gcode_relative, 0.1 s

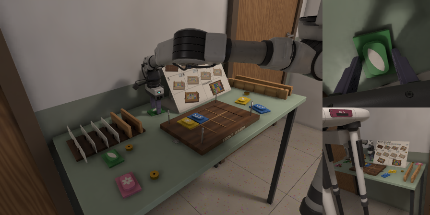R 788 187 20, 0 -1 -100, 98 -19 0, 50. Base. Camera 70 677 445, 73 -53 -44, -61 -79 -7

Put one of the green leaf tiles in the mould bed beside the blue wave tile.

G91 G1 X0.0 Y0.1 Z0.0 A-0.4 B-0.2 C0.0 S19.8
